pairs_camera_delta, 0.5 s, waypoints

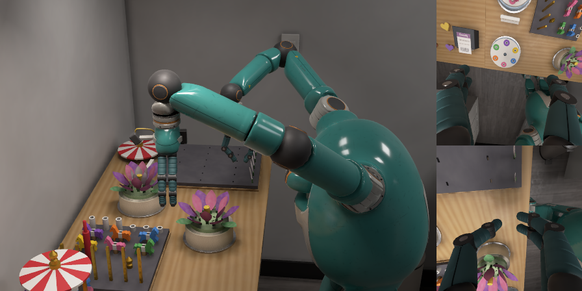R 74 41 2123, 14 89 43, 98 -7 -18, 24, tips 0 -21 145, 12 21 147, -12 20 146. L -108 85 1416, 2 90 44, 2 -44 90, 126, tips 0 75 145, 12 -74 147, -12 -74 147. Base. Camera 1148, -2 -89 -45

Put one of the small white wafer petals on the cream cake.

R: position x=+31 y=+9 z=+83 rotation rx=+0.0 ry=+0.5 rz=-2.1 grip=+1 thumb thumb_x=+0 thumb_y=-1 thumb_z=+0 index index_x=+0 index_y=+0 index_z=+0 middle middle_x=+0 middle_y=+0 middle_z=+0 | L: position x=+0 y=+0 z=+0 rotation rx=+0.3 ry=-0.1 rz=+0.1 | base forward=+0 left=+0 turn_left=+0.0
